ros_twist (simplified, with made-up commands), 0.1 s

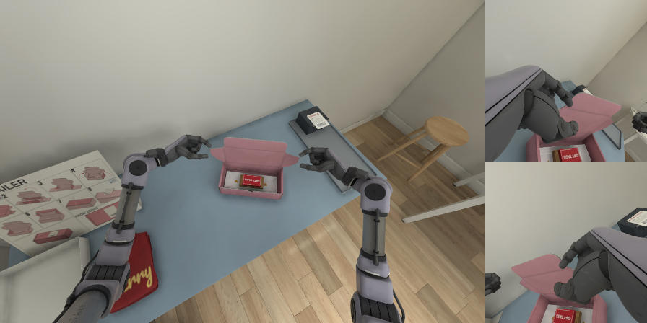R 569 -159 247, -3 95 -31, 100 3 0, 12, tips 15 27 124, 22 66 125, 5 43 74, -11 40 66, -27 38 59. L 562 189 247, 2 -95 -31, -100 -2 0, 14, tips 15 -27 124, 22 -67 126, 5 -44 74, -11 -40 66, -27 -38 60. Base. Camera 226 9 794, 49 7 -87, 14 -99 0

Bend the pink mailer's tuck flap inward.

right_twist: {linear: {x: 0.105, y: 0.018, z: 0.012}, angular: {x: 0.00, y: 0.00, z: 0.00}}
right_gripper: {position: 0.013}
right_thumb: {thumb_x: 0.000, thumb_y: 0.000, thumb_z: 0.000}
right_index: {index_x: 0.000, index_y: 0.000, index_z: 0.000}
right_middle: {middle_x: 0.000, middle_y: 0.000, middle_z: 0.000}
right_ring: {ring_x: 0.000, ring_y: 0.000, ring_z: 0.000}
right_little: {little_x: 0.000, little_y: 0.000, little_z: 0.000}
left_twist: {linear: {x: 0.098, y: -0.009, z: 0.012}, angular: {x: -0.01, y: 0.00, z: 0.04}}
left_gripper: {position: 0.014}
left_thumb: {thumb_x: 0.000, thumb_y: 0.000, thumb_z: 0.000}
left_index: {index_x: 0.000, index_y: 0.000, index_z: 0.000}
left_middle: {middle_x: 0.000, middle_y: 0.000, middle_z: 0.000}
left_ring: {ring_x: 0.000, ring_y: 0.000, ring_z: 0.000}
left_little: {little_x: 0.000, little_y: 0.000, little_z: 0.000}
cmd_vel: {linear: {x: 0.000, y: 0.000}, angular: {z: 0.00}}
